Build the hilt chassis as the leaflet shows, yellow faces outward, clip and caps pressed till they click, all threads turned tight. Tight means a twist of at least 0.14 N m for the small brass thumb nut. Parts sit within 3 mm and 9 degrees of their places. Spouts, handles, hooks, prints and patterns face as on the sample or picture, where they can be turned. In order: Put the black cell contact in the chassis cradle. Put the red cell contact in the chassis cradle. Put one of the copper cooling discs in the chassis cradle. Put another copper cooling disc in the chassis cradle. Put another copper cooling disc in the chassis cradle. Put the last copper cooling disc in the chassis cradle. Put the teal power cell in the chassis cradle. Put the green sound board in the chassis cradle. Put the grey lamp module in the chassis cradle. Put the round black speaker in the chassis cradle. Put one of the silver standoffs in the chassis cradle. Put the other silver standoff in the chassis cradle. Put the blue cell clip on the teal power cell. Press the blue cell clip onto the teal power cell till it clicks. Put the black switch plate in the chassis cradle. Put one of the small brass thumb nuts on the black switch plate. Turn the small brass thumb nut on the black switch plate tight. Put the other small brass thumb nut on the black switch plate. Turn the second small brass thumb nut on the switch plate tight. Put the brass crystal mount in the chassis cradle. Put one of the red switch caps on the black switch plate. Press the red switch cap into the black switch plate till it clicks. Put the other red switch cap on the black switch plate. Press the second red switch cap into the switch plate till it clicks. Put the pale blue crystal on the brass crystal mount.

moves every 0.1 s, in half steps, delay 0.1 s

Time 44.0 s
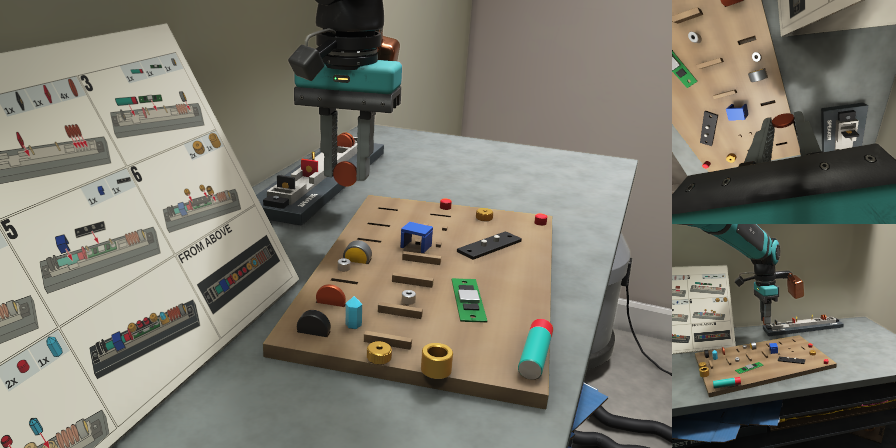C524 R505570448500600499406500533028

R507490686
R507492686502506499500
R506496687
R506498687501506502500
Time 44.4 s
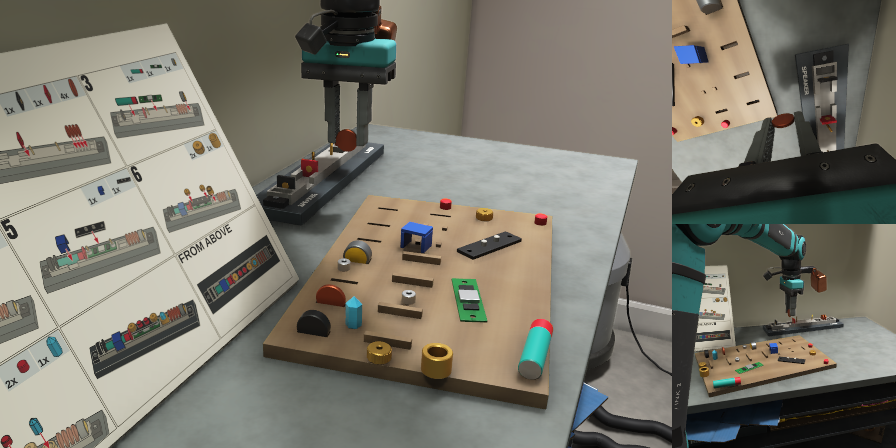C524 R507568476500600499407501535028

R506502687
R506506684503506500500
R507510676
R506516660502504499500
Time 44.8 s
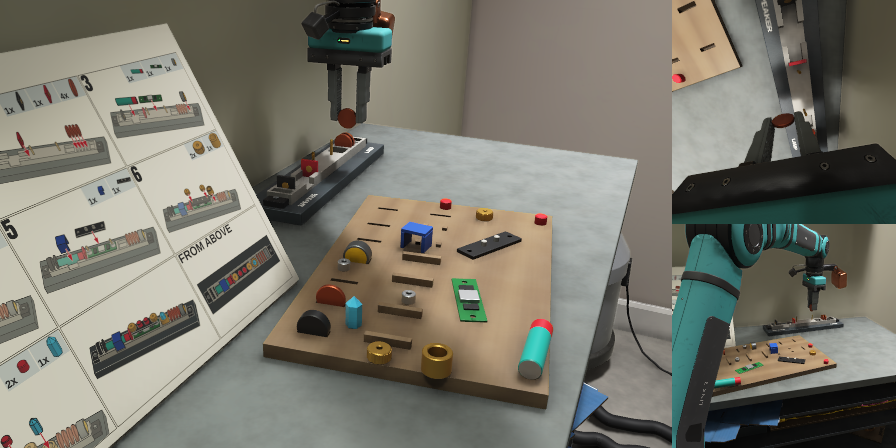C524 R508569505500600500407500538028

R506530622
R503544582
R501552542
R500550517
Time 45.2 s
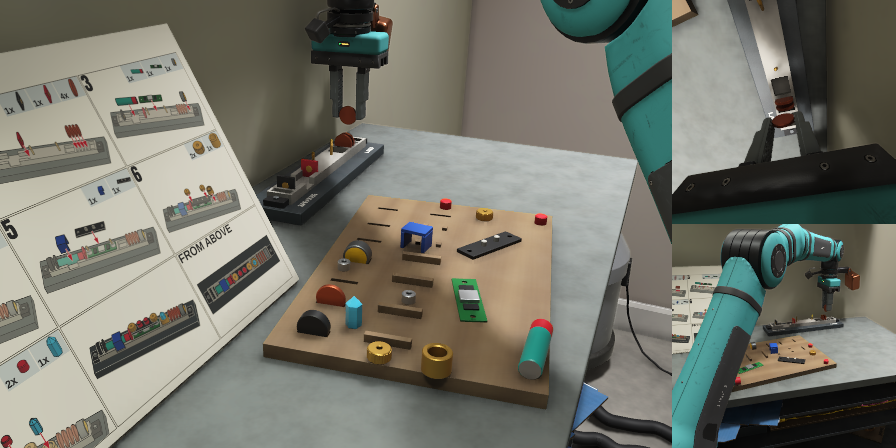C524 R508575521500600500408500539028

R501536504
hold
hold
R500500497
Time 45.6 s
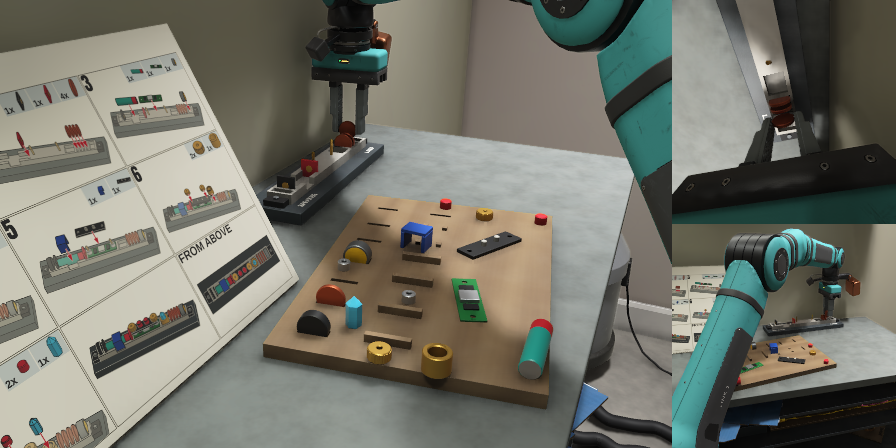C524 R508580522500600500408500539028

R500498497500502500500
hold
hold
hold
